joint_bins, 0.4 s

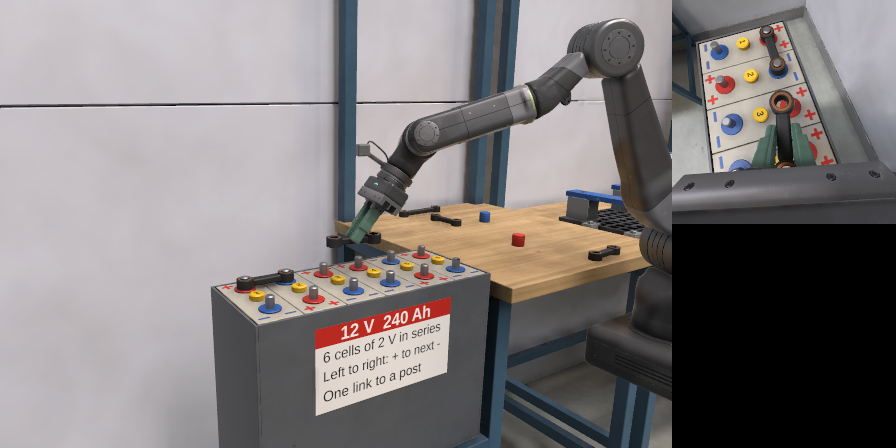R joints -62 36 72 15 37 -24, 397 573 960, 14 59 -80, 97 -23 0, 17. Torso joints 353. Base. Camera -478 1168 1236, 82 -52 -23, -53 -85 0

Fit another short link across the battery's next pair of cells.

104 146 103 132 137 120 0 128 128 128 128
